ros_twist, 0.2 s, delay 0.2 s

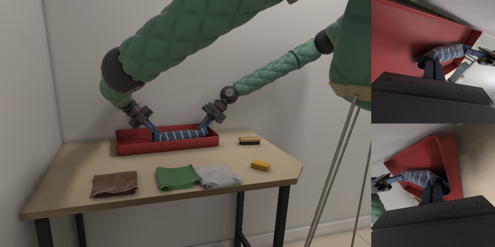R 800 -126 52, 24 64 -73, -41 -61 -68, 4. L 894 69 52, -39 -56 -73, -27 -68 68, 3. Base. Camera -55 697 417, 73 -62 -28, -65 -76 0

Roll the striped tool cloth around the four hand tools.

right_twist: {linear: {x: 0.000, y: 0.000, z: 0.000}, angular: {x: 0.00, y: 0.00, z: 0.00}}
right_gripper: {position: 0.006}
left_twist: {linear: {x: 0.000, y: 0.000, z: 0.000}, angular: {x: 0.00, y: 0.00, z: 0.00}}
left_gripper: {position: 0.000}
cmd_vel: {linear: {x: 0.000, y: 0.000}, angular: {z: 0.00}}
